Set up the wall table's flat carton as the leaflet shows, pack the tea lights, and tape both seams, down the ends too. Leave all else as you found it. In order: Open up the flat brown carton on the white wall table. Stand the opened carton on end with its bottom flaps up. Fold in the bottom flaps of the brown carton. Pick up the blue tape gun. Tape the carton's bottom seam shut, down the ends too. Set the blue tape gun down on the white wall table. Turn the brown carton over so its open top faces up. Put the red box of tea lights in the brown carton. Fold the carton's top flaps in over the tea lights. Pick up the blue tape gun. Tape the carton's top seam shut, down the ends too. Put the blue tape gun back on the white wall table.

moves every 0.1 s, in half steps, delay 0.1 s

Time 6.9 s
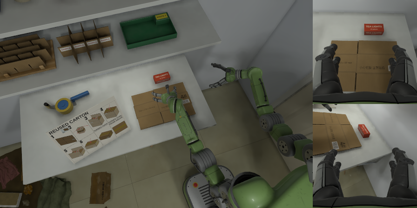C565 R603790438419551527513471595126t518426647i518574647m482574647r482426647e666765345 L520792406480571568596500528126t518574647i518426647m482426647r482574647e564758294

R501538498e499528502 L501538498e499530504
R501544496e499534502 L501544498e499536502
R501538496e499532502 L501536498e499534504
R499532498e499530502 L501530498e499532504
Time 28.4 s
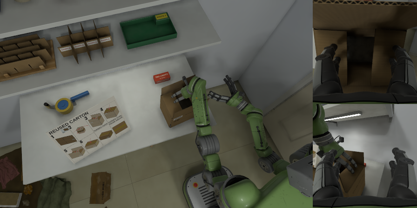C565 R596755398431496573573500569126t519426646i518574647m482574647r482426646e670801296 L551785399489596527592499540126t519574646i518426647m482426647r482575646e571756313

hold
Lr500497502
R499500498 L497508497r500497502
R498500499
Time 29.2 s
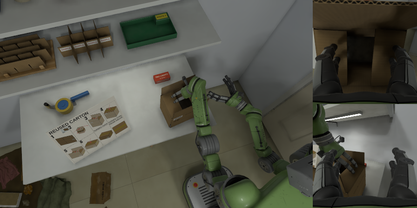C565 R596756398431496572573500569126t519426646i518574647m482574647r482426646e670801296 L551785399489596527592499540126t519574646i518426647m482426646r482575647e571756313

R501514502
R501530504500498500500 Lr500496501
R501532502
R501522502
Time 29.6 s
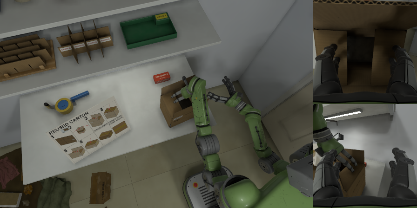C565 R596760398431496572572500569126t519426646i518574647m482574647r482426646e670802296 L551785399489596527592499540126t519574646i518426647m482426646r482574647e571756313

R494514514
R487508529
R483510536
R482514538
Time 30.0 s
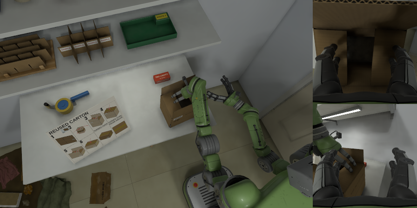C565 R594762402430496572572501570126t519426646i518574647m482574647r482425646e670803297 L551785399489595528592499540126t519574646i518426647m482425646r482574646e571756313

R482520538 Lm500501500r500496501
R481524537499502496500 Lm500501501r500496502
R482518532496502495500
R487516527494500493500
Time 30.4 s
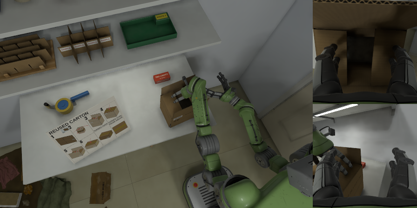C565 R591765410430497572572501570126t519426646i518574647m482574647r482426647e667802303 L551785399489596527592499540126t519574646i518426647m482425646r482574646e571756313

R492512517496500495500 Lm500502501r500495502
hold
hold
Lm500502500
hold
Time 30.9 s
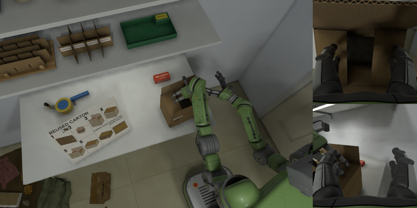C565 R589768413430501572572500570126t519426646i518574647m482574647r482426647e665801306 L551785399489596527592499540126t519574646i518426647m482426646r482574647e571756313

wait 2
R502496499
Lm500502501
hold
R499500498
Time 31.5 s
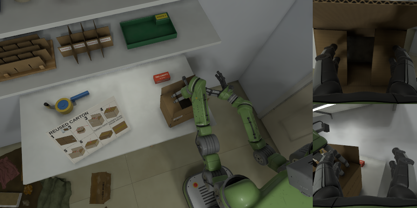C565 R590767413430501572572500570126t519426646i518574647m482574647r482426647e665801306 L551785399489596527592499540126t519574646i518426647m482425646r482574647e571756313

hold
R498502501498500499500 L488494495m500503501
R496506507497500497500 L471468494r500494501
R491512513494500493500 L459442495m500502501r500494502
R490522517491500492500 L456430500
R490526517491500492500 L463424510509498504500
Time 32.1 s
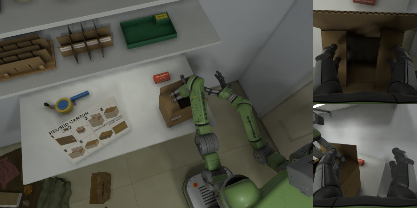C565 R589769415430504572572500570126t519426646i518574647m482574647r482426647e664800308 L546779399488596527592500540126t519574646i518426647m482427647r482572647e569752314

R492532517489500491500 L476422526524498510500m500499500r500499500
R493534512488500489500 L482426540536500517500r500503499
R495536510490500488500 L484438552541500519500r500505498
R496536507491500490500 L481460564543500519500r500504499
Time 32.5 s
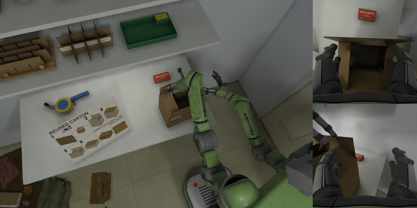C565 R587776418431514571572500570126t519426646i518574647m482574647r482426647e662799311 L540763404483590540591500541126t519574646i518426647m482427647r482570648e567747315

R496536507491500492500 L473480572540500518500
R497526505495500495500e496496507 L473494560531500514500e494538516
Re496500501 L484498532
hold
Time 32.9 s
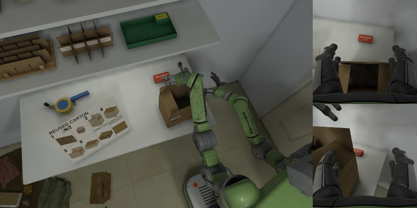C565 R586781420432521570572501570126t519426646i518574647m482574647r482426646e662798313 L535757418473575561591500541126t519574646i518426647m482426647r482574647e567754318

L500500500
R499514498
hold
hold
L498502501
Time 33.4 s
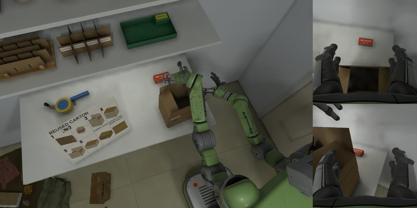C565 R586782420431521570572503570126t519426646i518574647m482574647r482426646e662798313 L534757419472573562591500541126t519574646i518426647m482426647r482574647e567755318

hold
L498502501
hold
hold
L487522499502502501500
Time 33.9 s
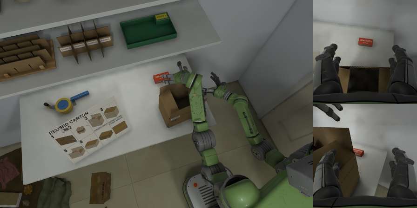C565 R586782420431521570572503570126t519426646i518574647m482574647r482426646e662798313 L534758420472573562591500541126t519574646i518426647m482426647r482574647e566755319

L480544495507502502500
L489548476
L506528457
L519520444
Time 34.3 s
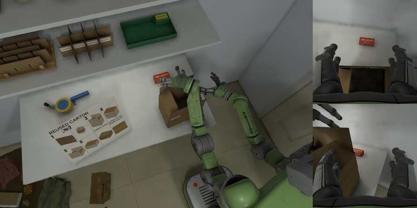C565 R586782420431521570572503570126t519426646i518574647m482574647r482425646e662798313 L532765417472571565592500540126t519574646i518426647m482426647r482574647e566762315

R497506497503502495500r500502502 L525526441m500501500
R494484493508504500500 L525532449r500502499
R492458486514504506500r500502501 L522538462496500499500m500504501r500503498
R495436476518502513500 L515544473491500498500
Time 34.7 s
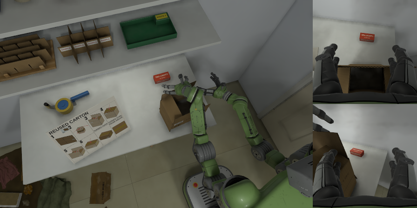C565 R585780419432519571572501569126t519426646i518574647m482574647r482425647e662798313 L536766407472570566592499540126t519574646i518426647m482424646r482573647e568769307

R499426469517500516500 L510552478489500497500m500504502r500502499
R504426472511496509500r500499499 L506564486484500494500
R507432479502492499500 L505582488479500492500m500504502r500502500
R504438499488482487500 L502606491474500489500
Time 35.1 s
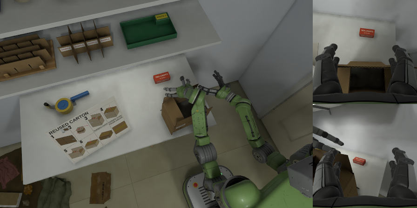C565 R586765413430507571571500570126t519426646i518574647m482574647r482427647e662798310 L538767403474574562592499540126t519574646i518426647m482424645r482574646e569769305

R498448513476478476500 L499622496474500489500m500506503
R495520504505508505500 L495504505502500501500m500507503r500499500
Lm500508504r500498501
Lm500508503
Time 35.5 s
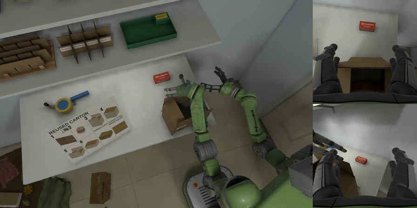C565 R586764414429512569569501572126t519426646i518574647m482574647r482426646e660793316 L539767403476579556592500539126t519574646i518426647m482426647r482576645e568763308

Lr500497501
Lm500499499r500497501
Lm500496498
R501502498 Lm500495498
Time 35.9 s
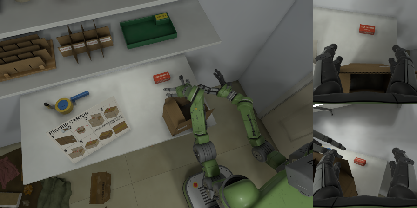C565 R586763413429508570571500571126t519426646i518574647m482574647r482426646e662797311 L538768403475577559592499540126t519574646i518426647m482431648r482573647e569766306

hold
R505502503 L496492501
R521498507 L494472502r500500501
R534494511 L494456502m500499500r500501500
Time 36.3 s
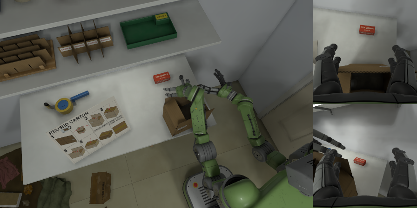C565 R586763414429509570571500571126t519426646i518574647m482574647r482426646e662797311 L538767403475577559592499540126t519574646i518426647m482427647r482573647e569766306

R541494513 L493450504
R539502514496500499500 L478460502501500496500
R532520512482500497500 L443486496502502487500
R523538508474500495500 L409512489505504480500
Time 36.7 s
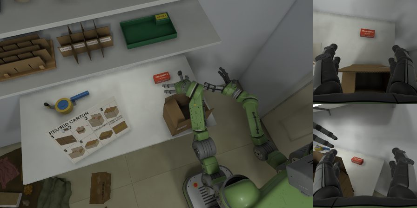C565 R594763417429510570570501571126t519426646i518574647m482574647r482426646e664797312 L534759404477577559592498540126t519574646i518426647m482426647r482574647e567759309

R515546502469500494500 L393526483505504476500
R513550496469498494500 L392528479507504475500
R514548492471496494500 L397530473507504475500
R516550489474494495500 L404534469508504477500e434506479
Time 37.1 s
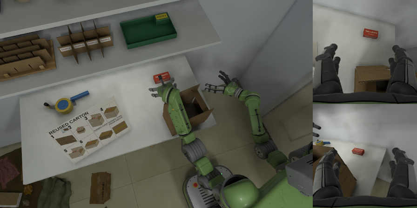C565 R597774417429528565570513570126t519426646i518574647m482574647r482426646e665795313 L513764401492577563591480536126t519574646i518426647m482426647r482574647e553758306

R515550487476492495500 L408540464510504476500e435514477
R510552485476490495500 L417548457510506478500
R508550483475490493500 L429556448511510480500
R507552481475492493500 L446566441512514482500
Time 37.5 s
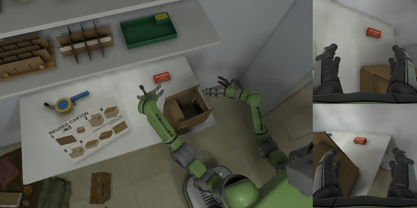C565 R600785414427541555567523571126t519426646i518574647m482574647r482426646e666794314 L496773393507573568588464531126t519574646i518426647m482426647r482574647e540759301

R507550481477492492500 L467576435513518486500
R507550479477492494500 L488582431513522488500
R505550480477494494500 L511586428514526492500
R504552478477494494500 L527584428515528494500
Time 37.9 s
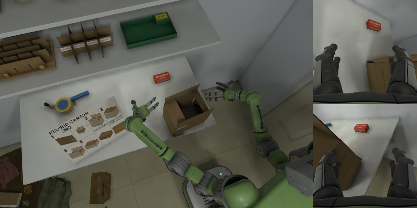C565 R601795410427553543564532570126t519426646i518574647m482574647r482426646e667793315 L490789380523566572587453515126t519574646i518426647m482426647r482574647e535767291

R502550477477492494500 L540584430515528496500
R502546479478492496500 L546580435513524496500
R501540481480492497500 L545570446510520497500
R500528485485494498500 L536552458508514498500
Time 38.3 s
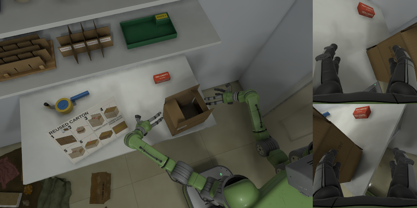C565 R601806406427561531562540567126t519426646i518574647m482574647r482426646e667792316 L498805367538557573586450495126t519574646i518426647m482426647r482574647e539779281

R502514491 L521526479504508499500
hold
L502498499
hold
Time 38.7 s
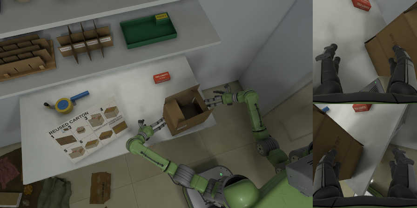C565 R601809404427563526561543567126t519426646i518574647m482574647r482426646e667792317 L502810363542555572586449489126t519574646i518426647m482426647r482574647e542783278

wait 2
R504498499 L504494499
hold
L504496499
R502500499
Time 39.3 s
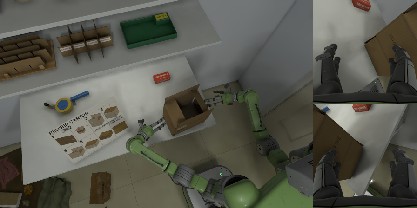C565 R601809404427563526561543567126t519426646i518574647m482574647r482426646e667792317 L502810363542555572586449489126t519574646i518426647m482426647r482574647e542783278

hold
hold
R495498497 L515498502499500498500
R486498494500498500500 L533500507497500497500
R478500490 L538502510
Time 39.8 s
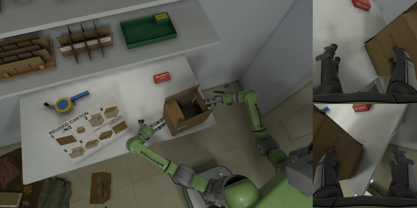C565 R600809404427563526561543567126t519426646i518574647m482574647r482426646e666792317 L503810363542555572585449489126t519574646i518426647m482426647r482574647e542783278

R480500489e496498499 L532500510498502499500e513512502
R486488502e493498510 L519488515e503506503
R492474521 L506474527
R493474540500502500500 L499472548501500502500r500503499
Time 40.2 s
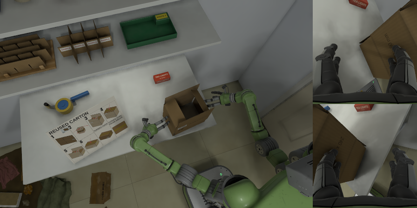C565 R597808403427563525561543567126t519428647i518574647m482574647r482428647e665791317 L508810365543556571584448490126t518573647i518426647m482426647r482571648e545784279

R493484554 L497482563499498504500t500502499r500504498
R494496558t499495499r500496499 L498496567t500503499r500505498
R496502557501502502500r500495498 L498502565499498502500r500506498
R497510540t499493498 L499510548t500504499r500507497
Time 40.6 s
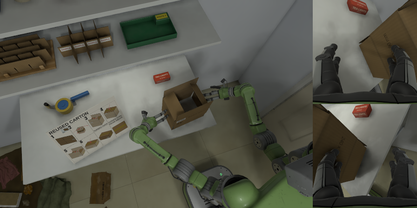C565 R595805414427564526561543566126t519430648i518574647m482574647r482429648e663788327 L507807376543556571585448490126t518571647i518426647m482426647r482570648e541781285

R497518520502502499500r500494498 L501518527t500504499r500507497
R513516511t500493497 L490518501t500504499
R533504513r500495498 L469504486r500507498
R536480517505500496500t500498499r500499499 L466468485498498499500t500501500r500502499
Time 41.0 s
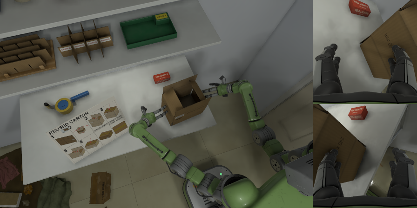C565 R596809420427563526561544566126t518425647i518574647m482574647r482425646e662787331 L505810383543557570585448490126t518575647i518426647m482426647r482575646e538779290

R520454513509498493500t500503501r500502501 L483422492493496491500t500498500r500497501
R504434507512496490500 L507396502488494489500
R499428502512494490500r500502501 L527392507487494491500
R494428502512494490500 L546398514486494496500
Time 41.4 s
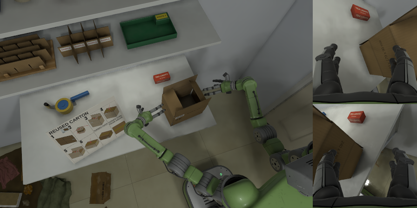C565 R600801423429565528562538569126t518425646i518574647m482574647r482424646e663783333 L501798381544557569583444494126t518574646i518426647m482426647r482575646e535772291

R492432500512492490500t500501500 L557408519485492498500
R487434498511492488500 L569416524485492498500
R482434495513494488500 L574424527485494500500
R474438491513496488500 L579432527486494502500
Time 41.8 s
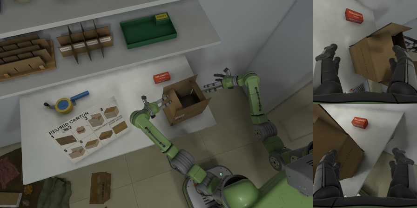C565 R598788423432567530560527575126t518426646i518574647m482574647r482426647e661777336 L512779385541563565581442505126t518574646i518426647m482426647r482575646e540763294

R470442490513496488500 L581436529486492502500
R467444487513496486500 L587440527484490502500
R466448485514498484500 L587446529482488503500
R469462486514498484500 L576462524480484504500
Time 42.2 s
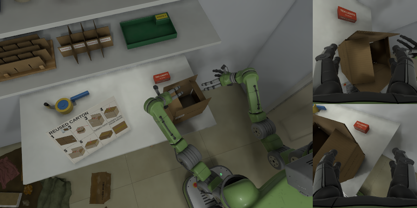C565 R591775421439571536560513579126t518426646i518574647m482574647r482426647e654770337 L530765392536572560581445518126t518574646i518426647m482426647r482575646e550754300

R475478486512498482500 L559482518478480504500
R485490492506498486500 L538494510484484502500
R495496495 L518498503492494500500
L504500499
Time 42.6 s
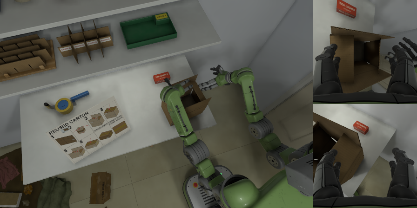C565 R587770419446574540560501580126t518426646i518574647m482574647r482426647e650767337 L540762395528579554580449533126t518574646i518426647m482426647r482575646e555750303

hold
hold
R501498498
R497502497 L506502498
